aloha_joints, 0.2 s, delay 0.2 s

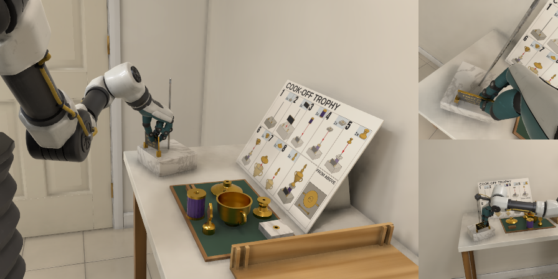R joints 36 -1 63 -30 -69 68, 635 -294 103, 21 9 -97, 50 -86 3, 0, tips 15 37 125, 24 51 126, 6 53 124, -10 43 56, -22 42 51. Torso joints 426. Base. Camera -458 -440 498, 94 -1 -34, 1 -100 6
[0.620, -0.017, 1.095, -0.518, -1.203, 1.188, 0.00, 0.015, 0.037, 0.125, 0.024, 0.051, 0.126, 0.006, 0.053, 0.124, -0.010, 0.043, 0.056, -0.022, 0.042, 0.051, 0.426, 0.000, 0.000, 0.000]

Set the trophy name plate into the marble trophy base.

[0.611, -0.014, 1.083, -0.509, -1.174, 1.206, 0.00, 0.018, 0.050, 0.120, 0.024, 0.050, 0.125, 0.006, 0.049, 0.122, -0.011, 0.042, 0.056, -0.022, 0.042, 0.051, 0.426, 0.000, 0.000, 0.000]
